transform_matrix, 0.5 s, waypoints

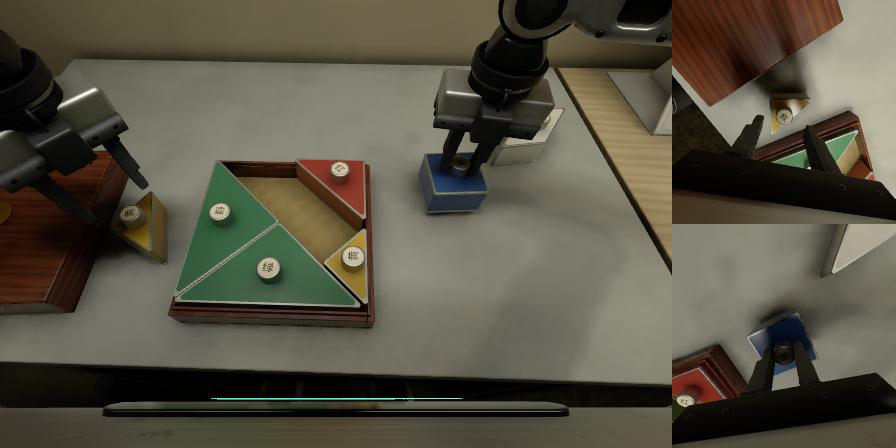R 409 -172 933, 0 0 -100, -19 -98 0, 27. L 331 262 966, 0 0 -100, 75 -66 0, 56. Base. Head 0 58. Camera 109 0 1256, 53 0 -85, 0 -100 0
right matrix: 0.982 -0.191 -0.002 0.409 -0.191 -0.982 0.001 -0.172 -0.002 0.000 -1.000 0.933; gripper: 0.027
left matrix: 0.659 0.752 -0.003 0.331 0.752 -0.659 0.002 0.262 -0.001 -0.003 -1.000 0.966; gripper: 0.056
base: 0.000 0.000 0.000
head: 0.000 1.013

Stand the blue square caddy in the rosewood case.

right matrix: 0.998 0.069 -0.003 0.378 0.069 -0.998 0.002 -0.104 -0.003 -0.002 -1.000 1.004; gripper: 0.000
left matrix: 0.659 0.752 -0.003 0.330 0.752 -0.659 0.001 0.262 -0.001 -0.003 -1.000 0.966
base: -0.001 0.000 0.001
